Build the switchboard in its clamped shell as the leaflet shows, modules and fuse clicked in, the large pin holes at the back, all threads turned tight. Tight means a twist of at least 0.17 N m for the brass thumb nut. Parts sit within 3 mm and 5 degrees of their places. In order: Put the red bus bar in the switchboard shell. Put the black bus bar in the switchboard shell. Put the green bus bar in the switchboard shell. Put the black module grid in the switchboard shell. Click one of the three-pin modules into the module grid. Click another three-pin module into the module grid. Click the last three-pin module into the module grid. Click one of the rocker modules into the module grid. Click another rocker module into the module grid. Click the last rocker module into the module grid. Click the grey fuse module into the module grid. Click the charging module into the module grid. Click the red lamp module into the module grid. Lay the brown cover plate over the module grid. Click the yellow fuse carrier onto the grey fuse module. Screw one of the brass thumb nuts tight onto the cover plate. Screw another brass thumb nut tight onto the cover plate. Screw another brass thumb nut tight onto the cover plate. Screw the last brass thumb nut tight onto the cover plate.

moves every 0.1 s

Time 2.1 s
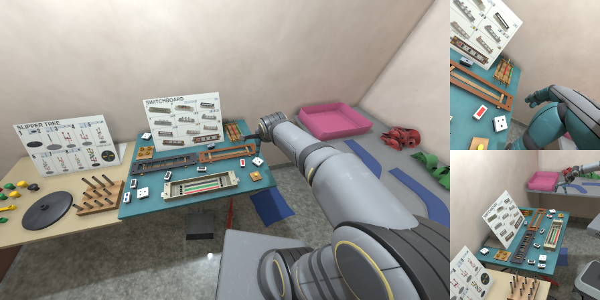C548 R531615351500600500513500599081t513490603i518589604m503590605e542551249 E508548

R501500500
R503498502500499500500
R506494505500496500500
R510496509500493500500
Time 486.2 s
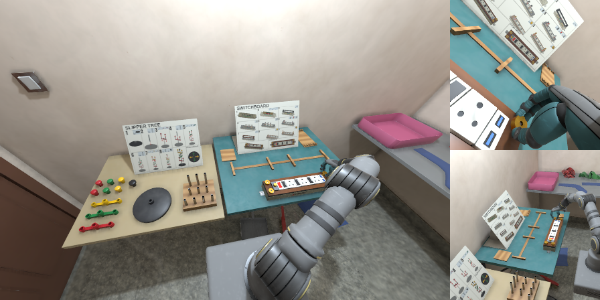C544 R628662368500600499500501600016t510525604i520551605m505554605e576585298 E490544

R501499500500538499500m500486493
R502499500500535499500
R501499500500528499500
R501499500500518499500t510525489m499484493
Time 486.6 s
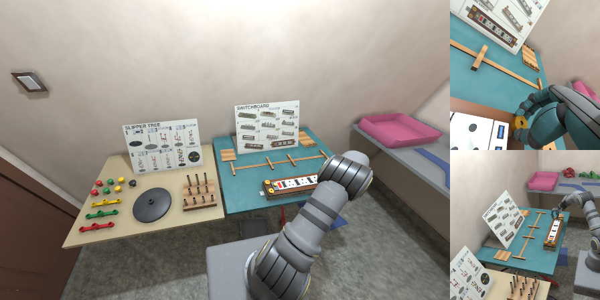C544 R628662368500600499537501593015t506526603i521550604m506555605e568578299 E490544

hold
R502499500500504500500t513525490
hold
Rt514525490
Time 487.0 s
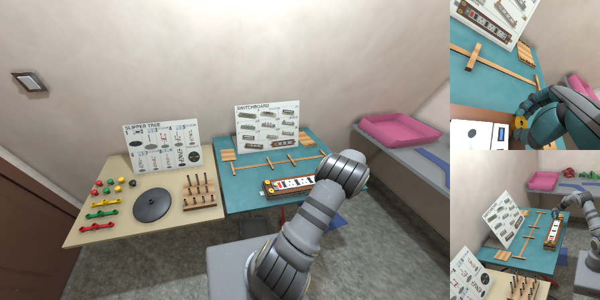C544 R628662368500600500542500591015t507526603i521550604m507555605e567577300 E490544

hold
Rt507514496i498495498m498491497
Rt499500500i500499500m500500501
Rt499499500i500501500m500501500
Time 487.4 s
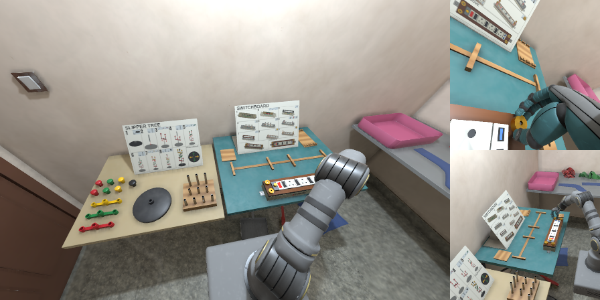C544 R628662368500600500542500591017t507524604i522551604m506556606e567577300 E490544

Rt500499500i500502500m501502500
Rt500499499i500502499m501502499
Rt500498500i500502500m500503500
Rt502495500i499504500
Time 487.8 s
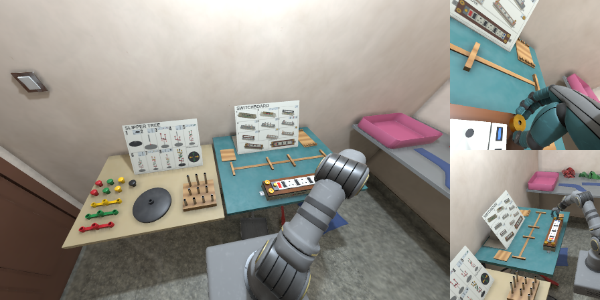C544 R629662368500600500542500591022t507522604i522555604m507559605e566577300 E490544

Rt504496501i498506501m499501500
Rt504498501
Rt503500501i499502501m499500500
R499500500500493500500t502501500
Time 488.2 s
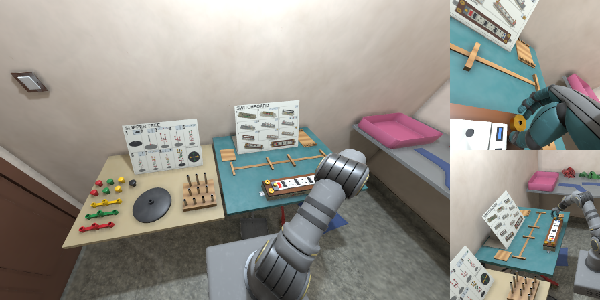C544 R629662368500600499542501591028t511519605i520560605m506559605e566577300 E490544

R499500500500480500500
R500500500500463500500t501500500
R500499501500447500500
R500499500500442501500
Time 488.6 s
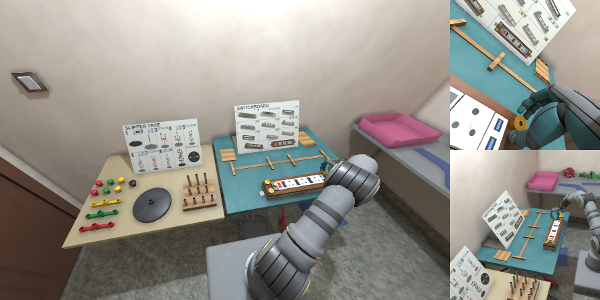C544 R628662368500600499499501600028t512519605i520559606m506559606e574582298 E490544

R500499500500446501500
R501500498501461501500t501505500i500494500m500494500
R500500498501478500500
Rt500506500i500493500m500494500
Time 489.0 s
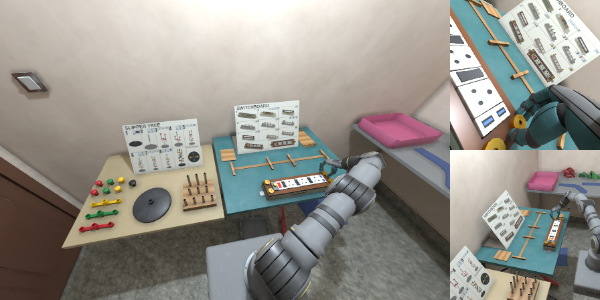C544 R628662368500600500457500590021t513522605i520555606m506555606e582597299 E490544

Rt500500499i500495500
Rt501510497i499494498m500495497
Rt502521493i498490496m499490495
R500500500t503529489i497486494m499487493
Rt503524491i498488495m499489495
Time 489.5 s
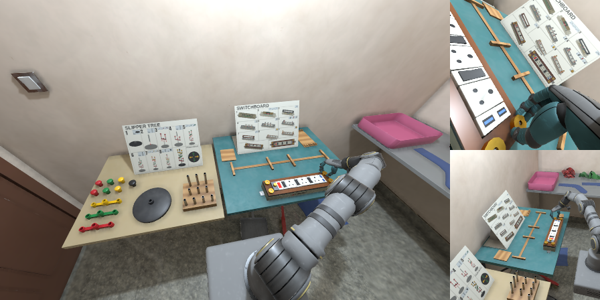C544 R628662368500600500456500590017t512524604i520553605m505554605e582597299 E490544

R500499500500504500500t503518494i498491497m500491496
R500499501500512500500
R500499501500524500500
R500499501500536500500t503520493i498490496m500490496
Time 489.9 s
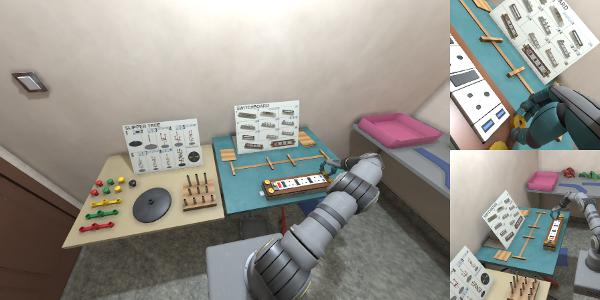C544 R629662368500600500472500596017t511524604i520553605m505553605e581593298 E490544

R499499501500545500500t504519494i498490497m500491497e473458499
R499499500499549500500t506521492i498489496m499490496
R499499500500546499500t509524491i498489496m499489495
R500499500500538499500t512527490i498488496m499486494
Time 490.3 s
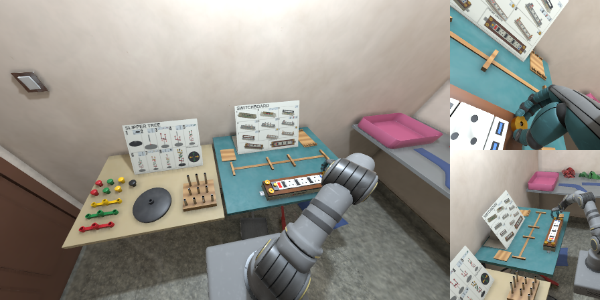C544 R628662368500600500525501597016t508525604i520550604m506555605e572580298 E490544

R502499500500527499500t511527489i498490496m499485493
Rt510526489
R502499499i497492497
hold
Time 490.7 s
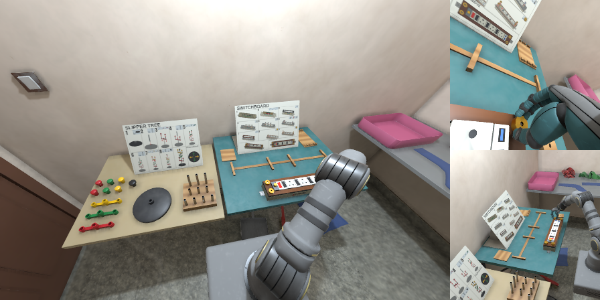C544 R628662368500600500541500591015t508525604i520550604m507555605e567577300 E490544

Rt512526489m497483492
hold
Rt509520493i498493498m498487495
Rt502507498i500497499m501495498
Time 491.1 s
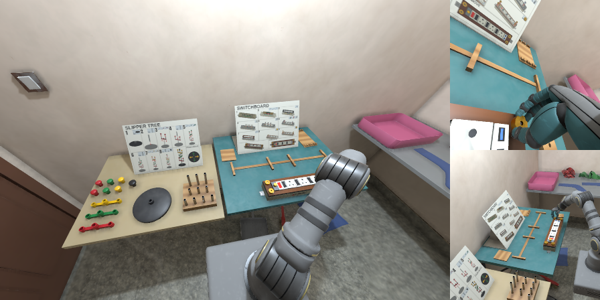C544 R628662368500600500542500591016t510525604i520551605m504555605e567577300 E490544

Rt498499500i500499500m503501501
Rt498499500i500500499m502502500
Rt499498500i499501500m501502500
Rt500498499i499502499m501502499
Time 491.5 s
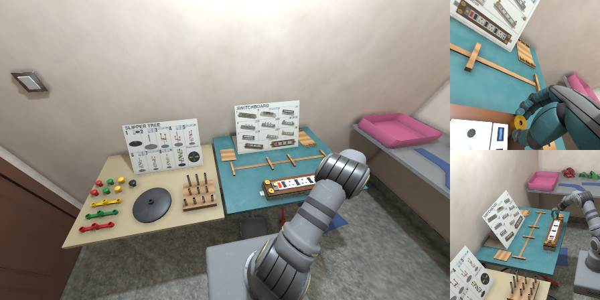C544 R628662368500600500542500591021t509523604i521553605m506558606e567577300 E490544

Rt500495500i499505500m501504500
Rt502496501i499506500m500503500
R500500500500500500500t503498501i499505500m499501500
hold
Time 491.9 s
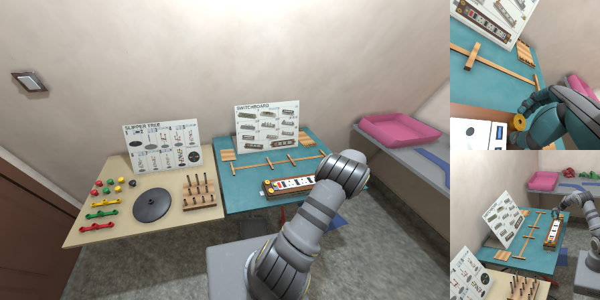C544 R629662367500600500542500591029t511519605i520559605m506561606e566577300 E490544

R499500501500499500500t502501500i500501500m499499500
R499500501500492500500i500499500
R500500501500483500500t501500500
R500500500500469500500
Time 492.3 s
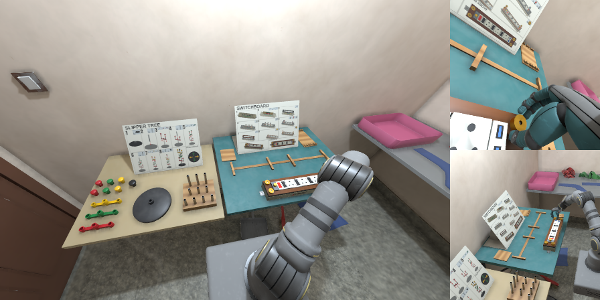C544 R629662368500600499531500595028t512520604i520559605m506560606e568578299 E490544

R500500500500457500500
R500499500500449501500
R500499500500448501500
R500500500500455501500
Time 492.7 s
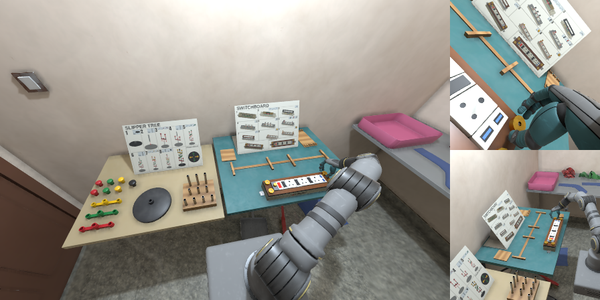C544 R628662368500600499475501597028t512519605i520559605m506560606e578588298 E490544

R500500499500466500500
R500501499500480500500
hold
hold
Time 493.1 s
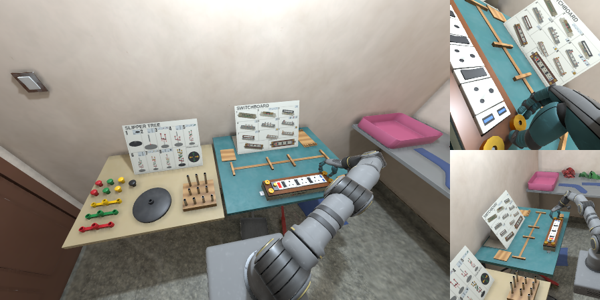C544 R629662368500600499453501588028t512519605i520559605m506560606e583600300 E490544

Rt500503500i500498500m500496499
Rt500505500i500496500m500494499
Rm500494500
Rt500505500i500496500m500495500
Rt500499500i500496500m500501500
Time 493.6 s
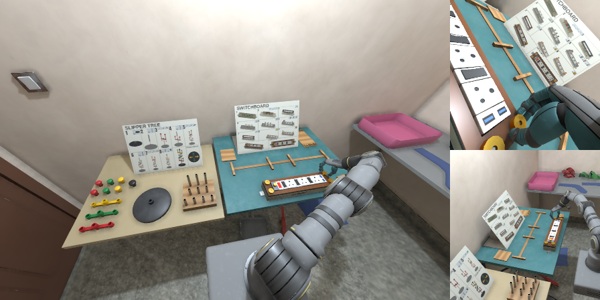C544 R629662368500600499453501588020t512522605i520555605m506555606e583600300 E490544

Rt500502499i500501500m500498499
Rt501512497i499496499m499494498
Rt502521493i499492497m499489496
R499499500500502500500t502518495i499492498m499491497
R499499500500508500500t502518494m500491496
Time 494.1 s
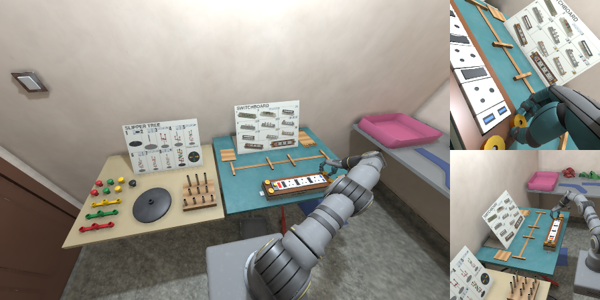C544 R629662368500600499454501589017t513525604i520554605m505554605e583600300 E490544

R499499501500518500500t502519493i498492497m500490496
R499499501500530500500
R499499501500541500500
R499499500500547500500t504520493i499491497
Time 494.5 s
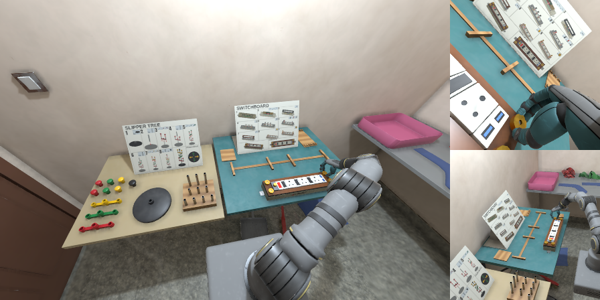C544 R629662368500600499488501599016t509525604i520553604m505553605e579589298 E490544

R499499500500548499500t506523491i499490497m499490495
R499499500500542499500t509526490i499490497m499488495
R499498500500533499500t512526490i498490497m499487494
R500498500500521500500t514525490m500486494
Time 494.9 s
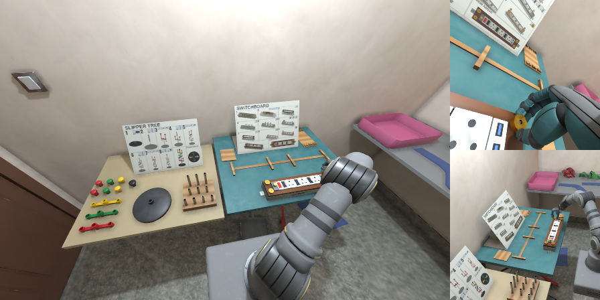C544 R629662367500600499534501594013t504528603i521552605m505554605e570578298 E490544

Rt515524490i497489496
hold
Rt517524490i496487495
hold
Rt518524490
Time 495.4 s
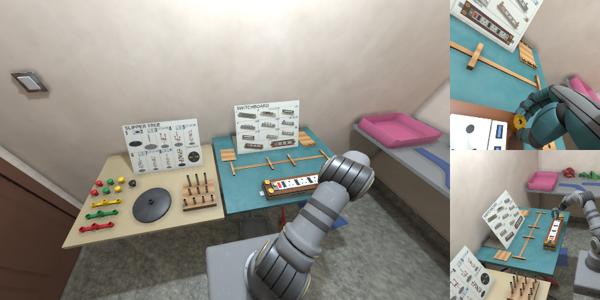C544 R629662367500600500539501592013t504528603i521553605m506553605e568577299 E490544

Rt510513497i498493498m499493497
R496499501500500500500t498500500i501499500m500502501
Rt497499500i501500500m500504501
Rt498499499i501500499
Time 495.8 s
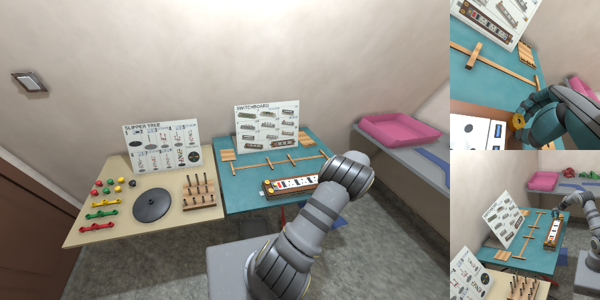C544 R629662367500600500539500592016t504527603i521555605m506553605e568577299 E490544

Rt500498500i500501500m500503500
Rt501497500i500502500m500503500
Rt505492501i500506500m500507500
Rt509492501i499505500
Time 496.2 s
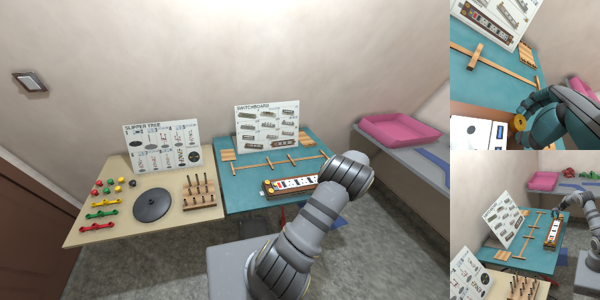C544 R629662368500600500539500592023t504523603i522558605m506558606e568577299 E490544

Rt508494501i499502500
Rt505498500m500500499
Rt502500500i499499500
Rt501501500m500498500
R500494501
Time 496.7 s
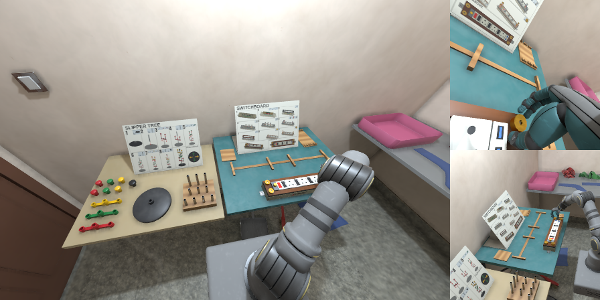C544 R628662368500600500539500592030t512518604i520560605m506561605e568577299 E490544

R500485500
R500477499e490492500
R500472498e489490499
R501470495t500494500i500506500m500506500
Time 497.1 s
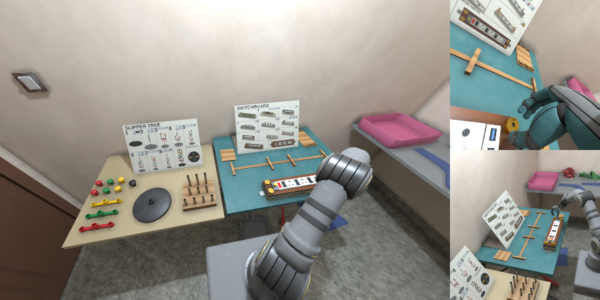C544 R629656367500600500539500592029t512519604i520560605m506560605e565575299 E490544

R502468491t500488500i500512500m500512500
R503467485t500485500i500515500m500515500
R503464480
R503466479
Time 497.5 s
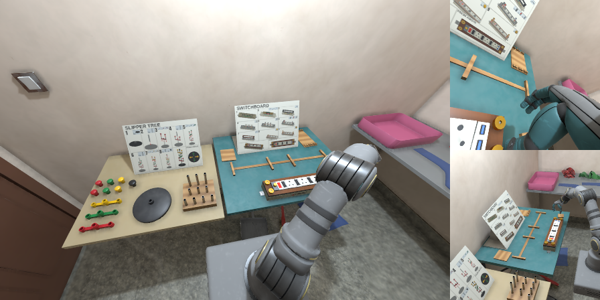C544 R629645363500600500539500592056t512506604i520574605m506574605e562570295 E490544

R503472482
R502482488
R501491494
hold
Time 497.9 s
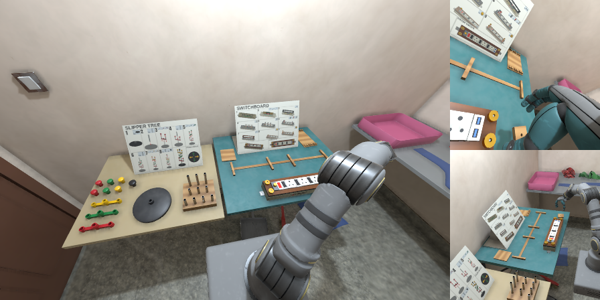C544 R630637358500600500539500592060t512503604i520576605m506576605e561567292 E490544

R500499500
hold
hold
hold
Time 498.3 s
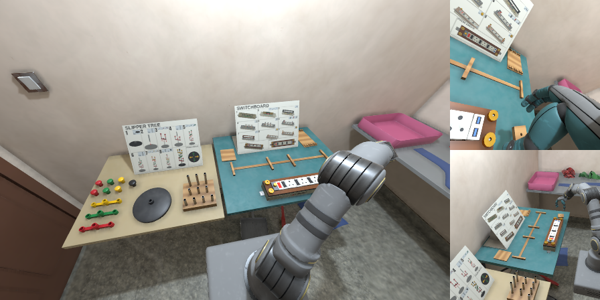C544 R631637358500600500539500592060t512503604i520576605m506576605e561567292 E490544

hold
hold
hold
hold
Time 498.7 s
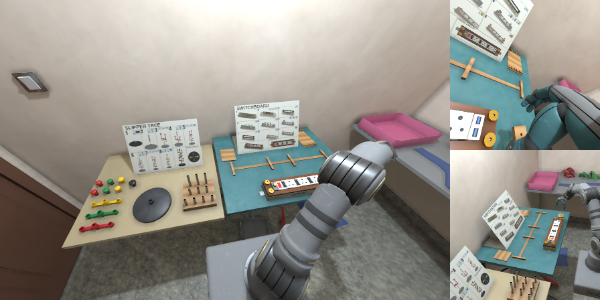C544 R630637358500600500539500592060t512503604i520576605m506576605e561567292 E490544

done
